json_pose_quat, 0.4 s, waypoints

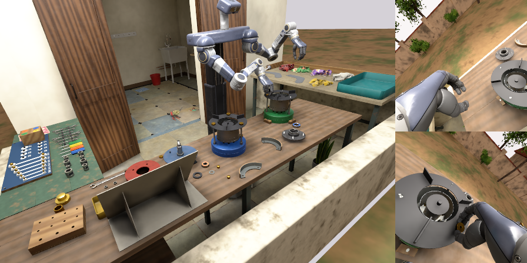R 336 145 204, 0 0 -100, 99 -10 0, 18, tips 16 33 122, 23 64 124, 6 67 122, -10 40 63, -21 39 57. L 372 413 425, 0 -1 -100, -100 10 0, 22, tips 15 -28 124, 24 -65 125, 6 -65 125, -10 -41 65, -22 -39 59. Base. Camera 1405 -1134 782, -76 45 -47, 55 83 -9
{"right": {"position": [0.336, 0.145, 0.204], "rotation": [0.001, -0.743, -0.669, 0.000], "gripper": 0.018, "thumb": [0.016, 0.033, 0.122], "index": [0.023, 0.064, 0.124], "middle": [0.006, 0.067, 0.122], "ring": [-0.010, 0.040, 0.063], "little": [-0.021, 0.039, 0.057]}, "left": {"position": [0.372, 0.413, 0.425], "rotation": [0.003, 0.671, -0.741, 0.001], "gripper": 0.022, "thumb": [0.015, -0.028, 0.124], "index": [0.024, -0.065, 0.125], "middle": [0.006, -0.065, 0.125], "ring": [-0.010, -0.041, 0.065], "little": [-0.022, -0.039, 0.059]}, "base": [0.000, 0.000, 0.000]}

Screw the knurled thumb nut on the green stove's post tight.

{"right": {"position": [0.339, 0.144, 0.212], "rotation": [0.000, -0.744, -0.668, -0.001], "gripper": 0.044, "thumb": [0.015, 0.016, 0.125], "index": [0.024, 0.076, 0.126], "middle": [0.006, 0.073, 0.125], "ring": [-0.010, 0.040, 0.066], "little": [-0.021, 0.039, 0.059]}, "left": {"position": [0.373, 0.413, 0.424], "rotation": [0.004, 0.671, -0.742, 0.000], "index": [0.024, -0.066, 0.125], "little": [-0.021, -0.039, 0.059]}}
